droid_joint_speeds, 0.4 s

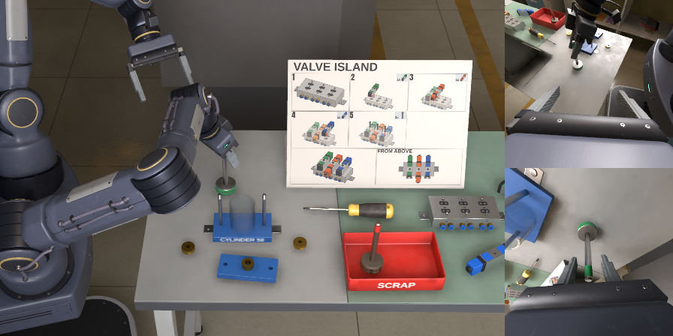R joints 8 55 57 99 -81 61 52, 511 26 899, 37 18 -91, -45 89 0, 44. L joints 22 11 1 109 33 65 59, 410 211 978, 16 -74 -65, -98 -16 -6, 110. Torso joints 452. Base. Camera 245 -1216 2037, 19 71 -68, 97 -26 0

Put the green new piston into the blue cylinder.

[0.00, 0.00, 0.00, -0.01, 0.00, 0.00, -0.01, 0.96, 0.00, 0.00, 0.00, 0.00, 0.00, 0.00, 0.00, 0.00, 0.000, 0.000, 0.000, 0.000]
